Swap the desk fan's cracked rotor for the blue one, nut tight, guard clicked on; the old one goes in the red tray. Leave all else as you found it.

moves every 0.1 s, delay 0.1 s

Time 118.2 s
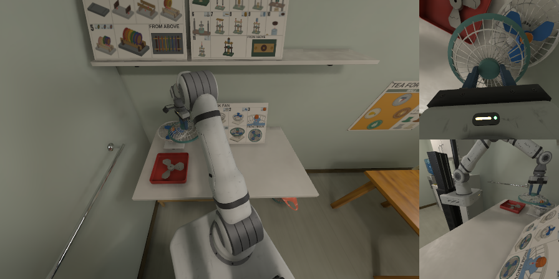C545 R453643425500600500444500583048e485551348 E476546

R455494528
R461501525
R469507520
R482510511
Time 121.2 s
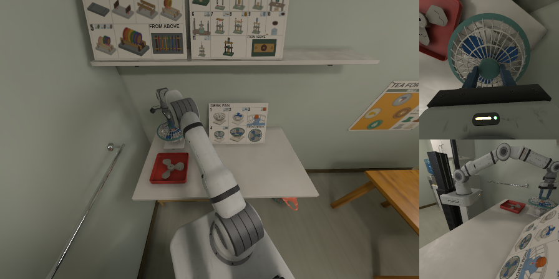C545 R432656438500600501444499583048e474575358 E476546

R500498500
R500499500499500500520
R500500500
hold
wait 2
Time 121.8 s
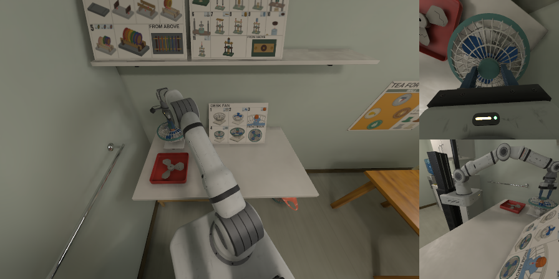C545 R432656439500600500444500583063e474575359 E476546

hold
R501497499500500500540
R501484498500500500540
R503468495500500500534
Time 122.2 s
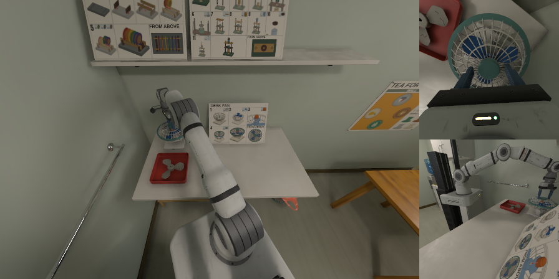C545 R433655438500600500444500583081e475574358 E476546

R508459485
R514459473
R519466465
R520477463
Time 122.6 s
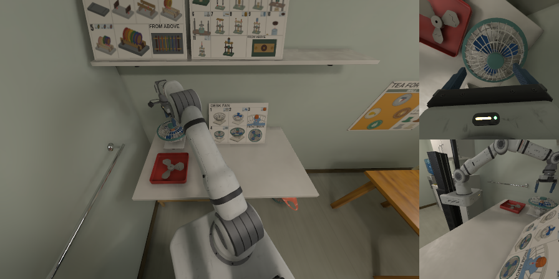C545 R437639430500600500444499583110e479556349 E476546

R517487470
R512493478
R506497488
hold
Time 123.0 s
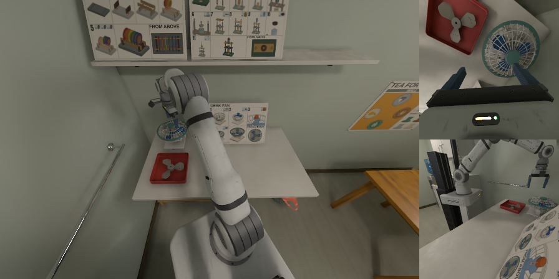C545 R443634419500600500444499583110e484545341 E476546

hold
hold
hold
hold
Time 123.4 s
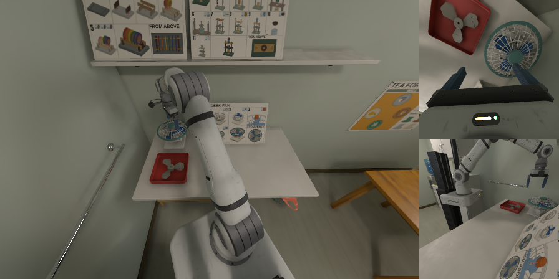C545 R443634418500600500444500583110e484545341 E476546

hold
hold
hold
hold
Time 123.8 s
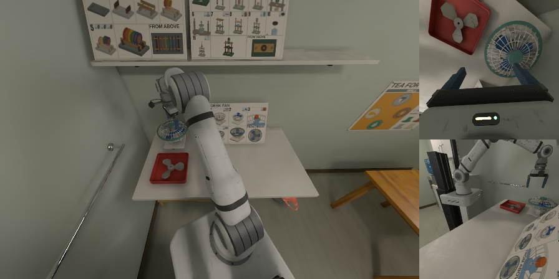C545 R443634418500600500444500583110e484545341 E476546

hold
hold
hold
hold
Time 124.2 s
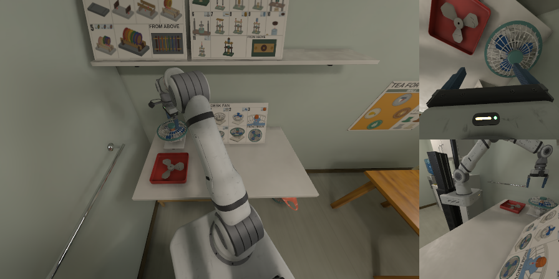C545 R443634418500600500444500583110e484545341 E476546

done
